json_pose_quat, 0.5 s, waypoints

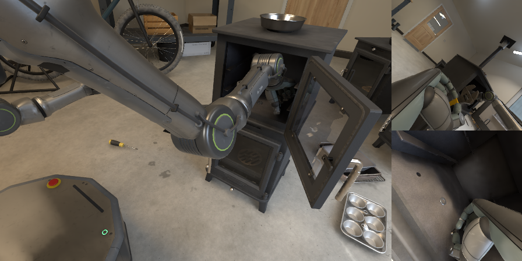R 813 -439 514, 15 -39 -91, 97 22 7, 5, tips 22 39 127, 22 69 129, 8 54 83, -12 50 74, -26 48 67. L 581 -13 599, 0 -100 0, -98 0 -18, 4, tips 20 -38 129, 22 -67 131, 8 -53 74, -12 -52 66, -26 -50 60. Camera 55 -580 921, 66 46 -59, 59 -81 3
{"right": {"position": [0.813, -0.439, 0.514], "rotation": [0.184, 0.617, 0.758, -0.105], "gripper": 0.005, "thumb": [0.022, 0.039, 0.127], "index": [0.022, 0.069, 0.129], "middle": [0.008, 0.054, 0.083], "ring": [-0.012, 0.050, 0.074], "little": [-0.026, 0.048, 0.067]}, "left": {"position": [0.581, -0.013, 0.599], "rotation": [0.453, 0.454, -0.543, 0.542], "gripper": 0.004, "thumb": [0.020, -0.038, 0.129], "index": [0.022, -0.067, 0.131], "middle": [0.008, -0.053, 0.074], "ring": [-0.012, -0.052, 0.066], "little": [-0.026, -0.050, 0.060]}}

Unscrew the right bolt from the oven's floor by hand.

{"right": {"gripper": 0.000, "thumb": [0.020, 0.049, 0.125], "index": [0.024, 0.059, 0.126], "ring": [-0.012, 0.049, 0.074], "little": [-0.025, 0.048, 0.067]}, "left": {"gripper": 0.000, "thumb": [0.023, -0.062, 0.116], "index": [0.028, -0.044, 0.113], "middle": [0.008, -0.053, 0.075], "little": [-0.025, -0.049, 0.061]}}
